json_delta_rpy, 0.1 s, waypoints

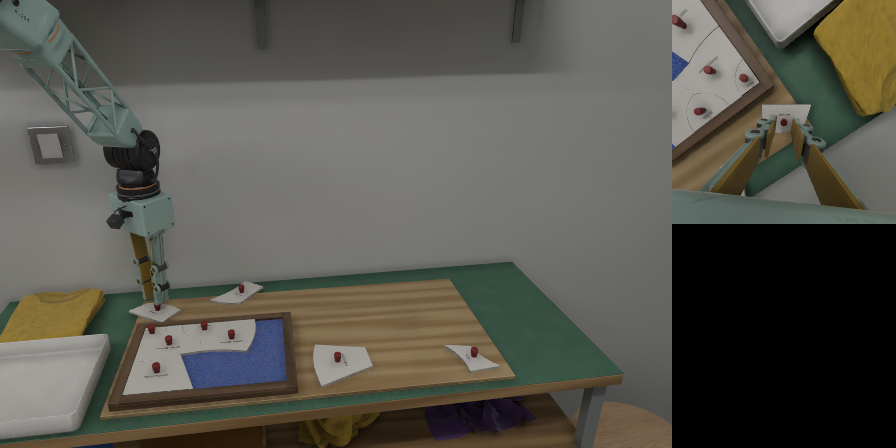R 723 -300 67, 0 0 -100, 70 72 0, 30. Base. Camera -422 -568 691, 91 -13 -39, -14 -99 -1

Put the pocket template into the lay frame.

{"arm": {"position": {"x": -0.4, "y": 1.4, "z": -20.7}, "rotation": {"roll": 0.2, "pitch": -0.4, "yaw": 0.1}}, "base": {"forward": 0.0, "left": 0.4, "turn_left": 0.0}}
